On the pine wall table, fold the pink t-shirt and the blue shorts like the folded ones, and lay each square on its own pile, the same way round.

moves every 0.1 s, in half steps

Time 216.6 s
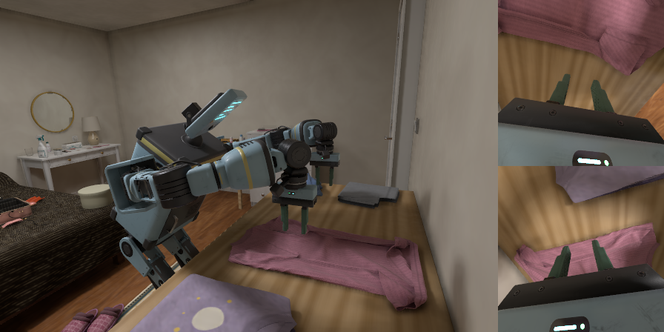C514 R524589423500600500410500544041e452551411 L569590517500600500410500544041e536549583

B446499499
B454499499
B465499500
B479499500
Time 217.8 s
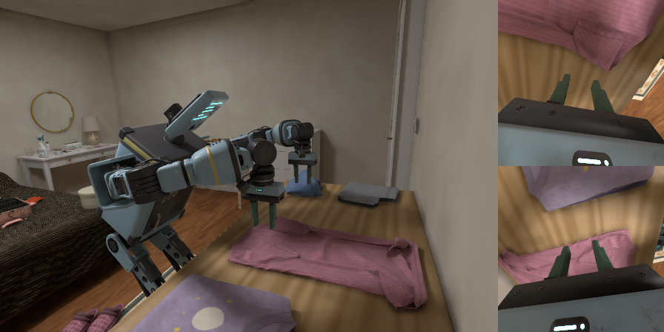C514 R506590431500600500410500544041e431551420 L552590525500600500410500544041e516549592

R502504510500494500500 L496502501500494500500
R503508518500486500497 L492504501500488500497
R504510526500482500500 L490506502500484500500
R504512528500480500500 L488508502500484500500
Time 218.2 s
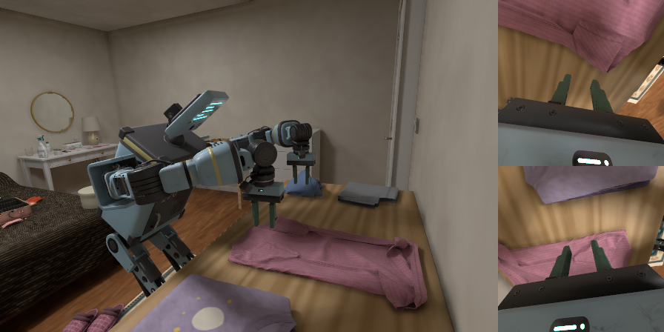C514 R507591435500600500406500534038e432552420 L550591526501600500407500535038e516549593

R504514533500476500500 L485510501500480500500
R505518536500472500500 L485510501500478500500
R506520543500470500500 L484510504498476501500
R506520545500470500500 L484512504498474501500
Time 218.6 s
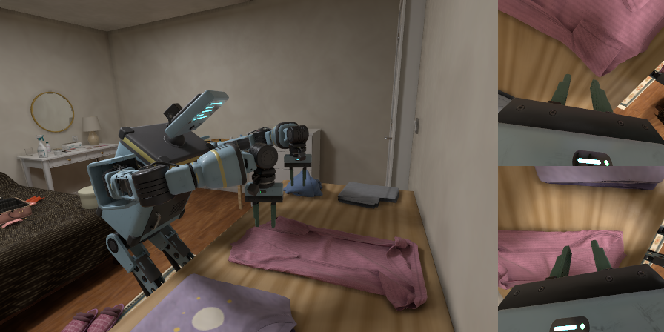C514 R508595443500600500401500514038e434553422 L547593526500600500402501519038e516551596

R505520547500468500497 L482512503500472500500
R506520549500466500500 L479512502500472500497
R507522551500464500500 L480512503500472500500e500496511
R509522550500464500500 L480512503501470502500
